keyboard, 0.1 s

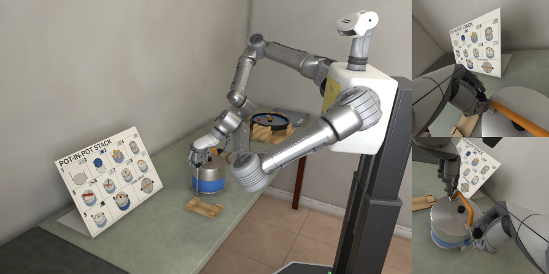R 92 673 1465, -1 99 -13, -100 -1 0, 25, tips 15 30 134, 26 71 136, 7 71 135, -11 43 71. L -7 671 1316, -6 99 13, 93 0 38, 25, tips 15 -30 135, 25 -71 136, 7 -72 136, -11 -43 71. Base. Camera 822, 1 39 92, 100 -4 0

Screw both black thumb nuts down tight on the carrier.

R> s1 x9 thumb -1 -2 0 index -1 7 0 middle 0 6 0 L> x11 thumb -1 2 0 index 0 -1 0 middle 0 -7 -1
